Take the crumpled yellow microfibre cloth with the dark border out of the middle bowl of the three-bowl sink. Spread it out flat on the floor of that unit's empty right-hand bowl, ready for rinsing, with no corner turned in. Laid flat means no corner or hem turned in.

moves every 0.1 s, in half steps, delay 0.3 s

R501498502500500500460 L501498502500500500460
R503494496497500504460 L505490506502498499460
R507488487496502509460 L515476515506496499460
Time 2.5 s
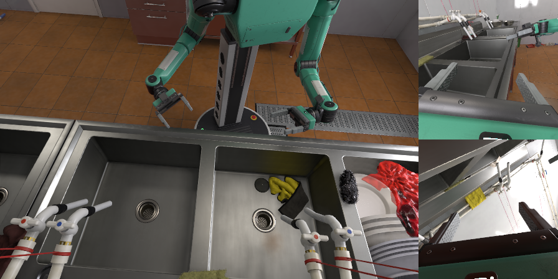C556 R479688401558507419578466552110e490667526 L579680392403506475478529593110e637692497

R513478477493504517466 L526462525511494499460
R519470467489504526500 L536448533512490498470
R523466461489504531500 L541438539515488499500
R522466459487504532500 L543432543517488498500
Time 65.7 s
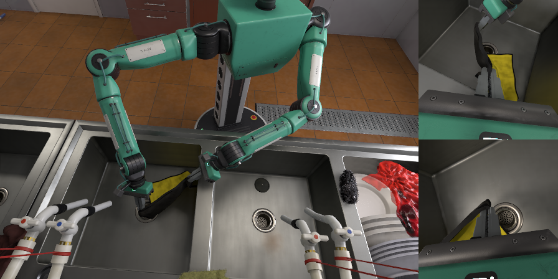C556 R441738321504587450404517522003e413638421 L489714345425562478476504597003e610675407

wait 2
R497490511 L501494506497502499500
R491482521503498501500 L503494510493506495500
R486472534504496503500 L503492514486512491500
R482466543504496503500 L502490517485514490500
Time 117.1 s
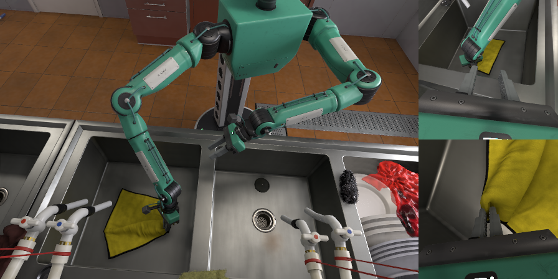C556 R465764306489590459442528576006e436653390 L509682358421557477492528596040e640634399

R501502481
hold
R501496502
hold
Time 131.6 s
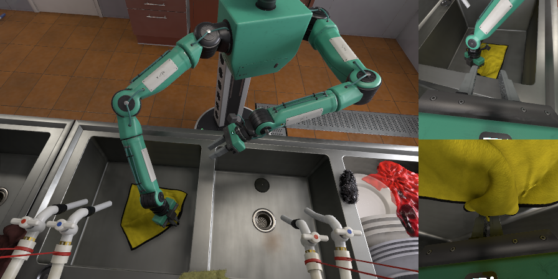C556 R475769315537591480546501589008e433659395 L509682358421557477492528596040e640634399

hold
hold
hold
R501496502
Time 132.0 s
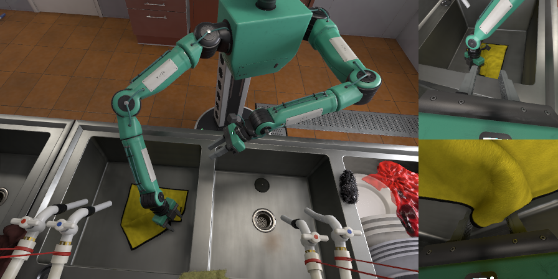C556 R475769315537591480547500588056e433659395 L509682358421557477492528596040e640634399

R503490501
R506484499
R510478497
R514474497
R512474496
R508480498
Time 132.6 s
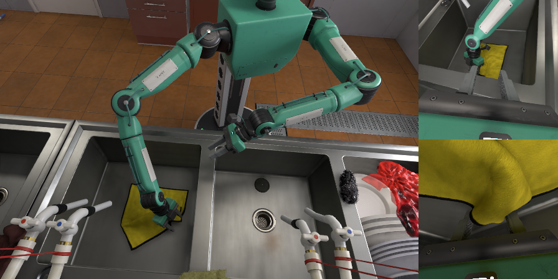C556 R475768314537591480547500588056e433658395 L509682358421557477492528596040e640634399

R504488500
hold
hold
hold
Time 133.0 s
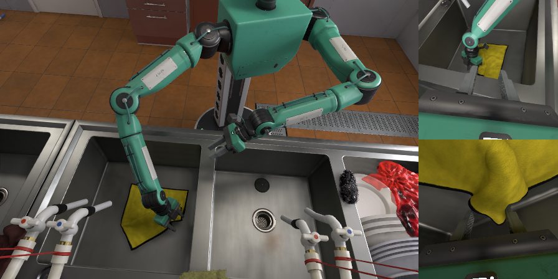C556 R477763313537591480547500588056e432656395 L509682358421557477492528596040e640634399

R506498503
R510498506
R517498507500498500500
R519498506
R517500507
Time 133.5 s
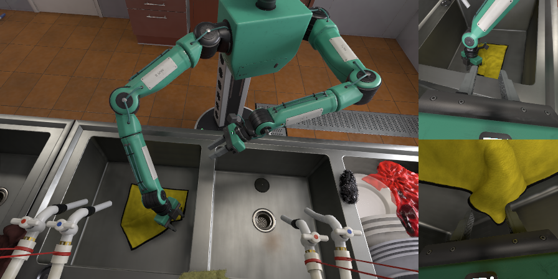C556 R478763314537591480547500588056e432656395 L509682358421557477492528596040e640634399

R513500507
R507498505
hold
hold
